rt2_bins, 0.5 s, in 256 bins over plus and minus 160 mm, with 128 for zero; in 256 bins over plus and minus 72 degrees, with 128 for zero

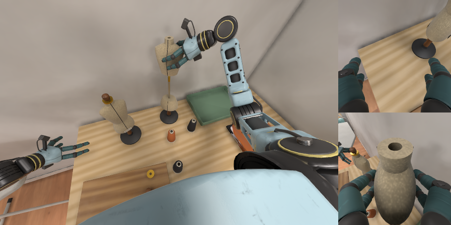R 568 -178 464, 47 69 -55, 83 -56 1, 67, tips 19 -41 131, 19 42 131, -19 44 131, -19 -43 131. L 451 360 187, 61 -36 -71, -50 -86 0, 112, tips 19 73 127, 19 -73 127, -19 -73 127, -19 73 127. Base. Head -19 55. Camera 122 -22 729, 54 -18 -82, -32 -95 0

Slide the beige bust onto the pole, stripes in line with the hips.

0 129 129 113 129 128 128 134 128 128 128 128 128 128 128 128 128 128 128 128 128 128 128 128 128 128 0 128 128 128 128 128 128 128 128 128 128 128 128 128 128 128 128 128
